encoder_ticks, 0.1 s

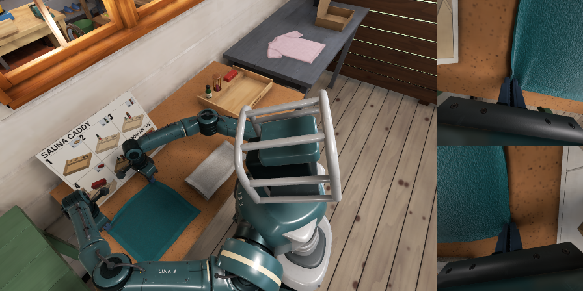R joints 91 0 -92 52 96 -91 -29, 547 18 19, -7 1 -100, 98 -16 -7, 4. L joints 101 29 -113 58 108 -83 -75, 590 254 16, -5 1 -100, -98 18 5, 3. Torso joints 249. Base. Camera 31 331 883, 29 -54 -79, -91 -41 -5
3085,2045,1000,2634,3138,1013,1719,4,3193,2381,764,2712,3278,1103,1199,3,249,0,0,2048

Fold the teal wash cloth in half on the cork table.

3091,2049,991,2648,3145,1017,1729,0,3200,2390,765,2727,3276,1100,1204,0,248,0,0,2048
